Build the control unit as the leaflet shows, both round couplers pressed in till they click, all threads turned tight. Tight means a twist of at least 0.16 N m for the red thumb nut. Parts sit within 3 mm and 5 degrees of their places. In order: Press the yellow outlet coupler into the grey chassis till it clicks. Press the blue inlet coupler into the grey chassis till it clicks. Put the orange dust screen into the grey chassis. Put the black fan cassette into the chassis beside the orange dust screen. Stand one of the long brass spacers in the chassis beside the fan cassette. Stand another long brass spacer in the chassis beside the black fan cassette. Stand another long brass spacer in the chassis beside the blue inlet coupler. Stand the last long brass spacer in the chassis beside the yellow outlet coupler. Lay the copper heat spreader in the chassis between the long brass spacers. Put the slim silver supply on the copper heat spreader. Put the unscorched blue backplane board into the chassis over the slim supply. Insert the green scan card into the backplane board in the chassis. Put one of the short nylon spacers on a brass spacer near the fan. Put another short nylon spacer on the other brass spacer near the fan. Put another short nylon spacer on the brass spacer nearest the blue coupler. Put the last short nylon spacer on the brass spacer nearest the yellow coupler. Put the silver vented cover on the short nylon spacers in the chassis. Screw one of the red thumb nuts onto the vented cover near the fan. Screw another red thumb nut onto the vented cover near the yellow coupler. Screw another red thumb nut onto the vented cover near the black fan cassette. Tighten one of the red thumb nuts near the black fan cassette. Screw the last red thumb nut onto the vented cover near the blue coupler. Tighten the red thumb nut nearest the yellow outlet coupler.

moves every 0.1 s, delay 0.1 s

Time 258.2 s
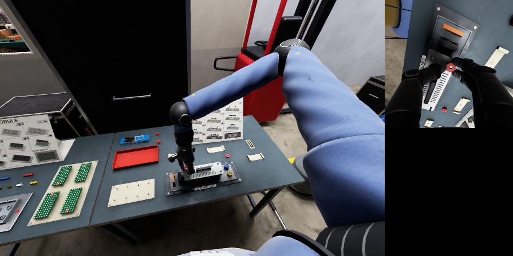C544 R486666350501600501453500588010t500484676i515516677m485518677e579538378 E488543

hold
R499499499500500500500
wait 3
Rt500511496i500493498m500494499
R498499499500499500500t500504498i500497499m500498499
R497498499500496500500t500499500i500501500m500501500
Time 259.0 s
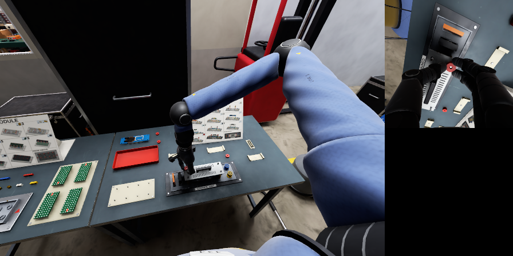C544 R486666350501600500453500588010t500484676i515516678m485518677e580538378 E488543

R497497499500483500500t500498500i500502500m500502500
R498494498500468500500t500498500i500503500m500503500
R499493498500457500500t500497500i500505500m500504500e504490499
R499493499500452500500t500494500m500505500e501488498
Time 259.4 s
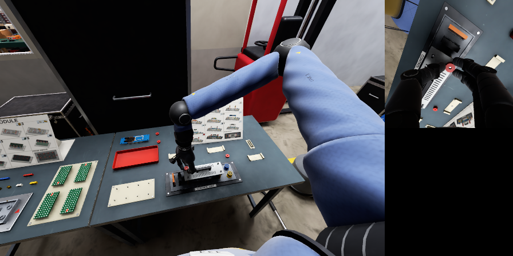C544 R486665350500600500433500574016t500481677i515518678m485520678e580537378 E488543

R500495500500450500500i500503500m500505500e502490498
R500498500499451499500i500502500m500501500e502494499
R500498501500451499500
R499499500500452500500e501495499
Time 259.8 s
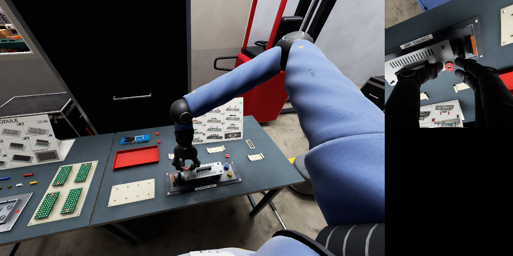C544 R486664351500600500401500513026t500475677i515522678m485525678e579532378 E488543

R499498499500452500500
R499499499500451500500e500494499
R499500499500450499500
R498499500500450499500
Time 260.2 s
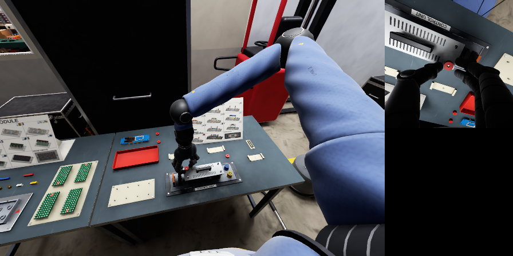C544 R486664351500600501422500438026t500475677i515523678m485524678e577529378 E488543

R498498499500450500500e498493498
R499498499499450500500
R499498499500450500500
R498499499500450500500e497493499
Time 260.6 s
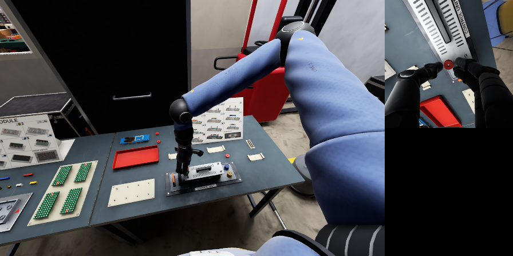C544 R486663351500600500474500403026t500475677i515523678m485524678e576526377 E488543

R498499499500449499500
R498498499500449499500
R498499498500450500500e499494499
R499499498500450500500
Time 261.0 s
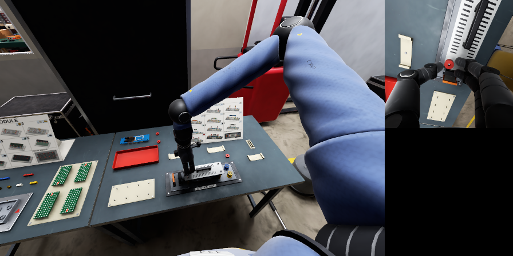C544 R485664351501600500546500411026t500475677i515523678m485524678e574523377 E488543

R499499498500450500500e499492499
R499499498499450500500
R499499498500450500500
R499499498500450500500e497493498
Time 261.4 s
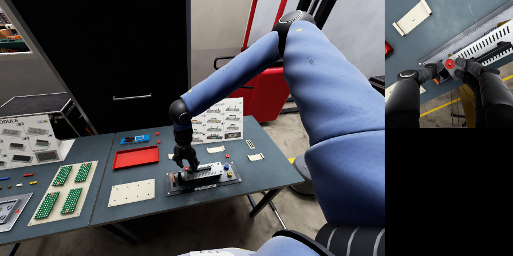C544 R485664351500600500596500473026t500475677i515523678m485524678e572519377 E488543

R499498497500450500500
R499498498500450499500
R500500498500450499500e497493499
R500502498499450500500
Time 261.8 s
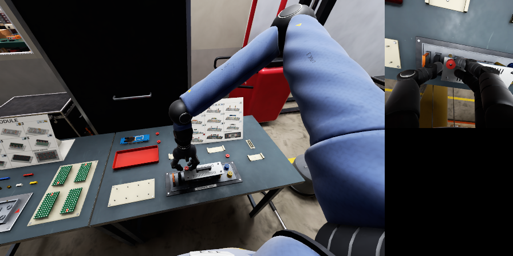C544 R485664350500600501593499536026t500475677i515523678m485524678e569516376 E488543

R500503498499450500500t500505500i500496500m500496500e497495499
R500503498500450500500
R499503498500450500500t500505500i500496500
R500502498500451500500t500505500i500496500m500500501e498496499
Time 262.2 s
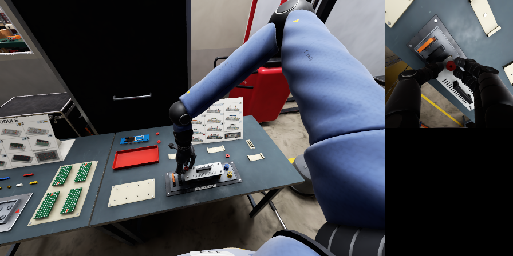C544 R485665350500600500545500589020t500479677i515521678m485521678e567513376 E488543

R500500499500456500500t500505500i500501500m500501500
R499498499500484500500t500505500m500501500
R499499499500519500500t500502499i500499499m500498499e503504500
R499499499500542500500t500509496i500491498m500490497
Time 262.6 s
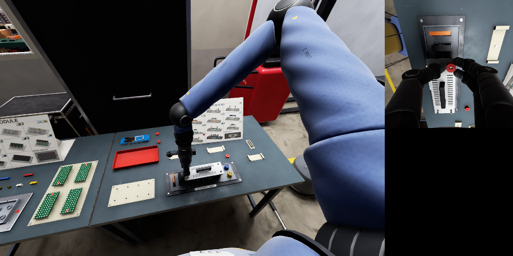C544 R485666350500600500494500600016t500483677i515520678m485523678e565511376 E488543

R498499499500549500500t500516492i500485495m500484495
R498499500500550500500t500520490i500484494m500484494e507511502
R498499499501551500500
R499498499501551500500t500520490i500485494m500486495
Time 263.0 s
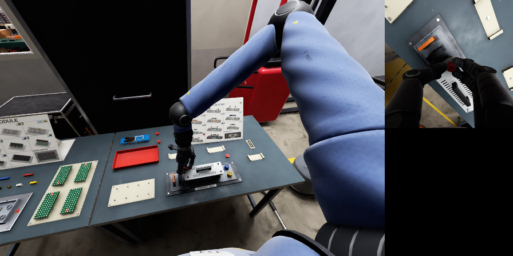C544 R485666350500600500563500578009t500486676i515517677m485518677e567515377 E488543

R499498499500550500500e508510501
R500499499500550500500
R500498498501551500500
R500498498501550500500e507509501
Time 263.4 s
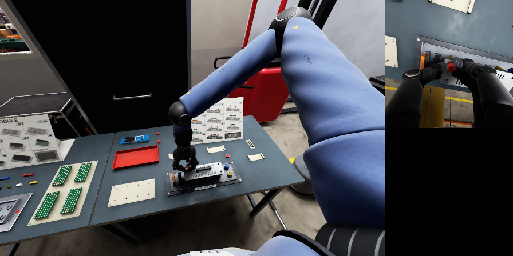C544 R485666351500600500597500524009t500486675i515517677m485518677e570518377 E488543

R501499498500550500500
R501498497500551500500e509509501
R501498497500551500500
R501498496500550500500e509509501
